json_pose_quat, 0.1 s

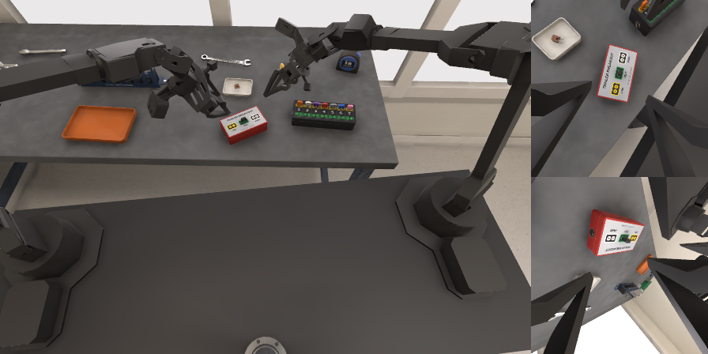R 400 -75 113, -9 76 -65, -76 37 54, 66. L 344 56 134, 17 -46 -87, -93 -36 1, 66. Camera -142 -7 638, 47 -5 -88, -10 -99 0
{"right": {"position": [0.400, -0.075, 0.113], "rotation": [0.139, -0.396, 0.817, 0.396], "gripper": 0.066}, "left": {"position": [0.344, 0.056, 0.134], "rotation": [0.148, 0.798, -0.545, 0.210], "gripper": 0.066}}

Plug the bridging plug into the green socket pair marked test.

{"done": true}
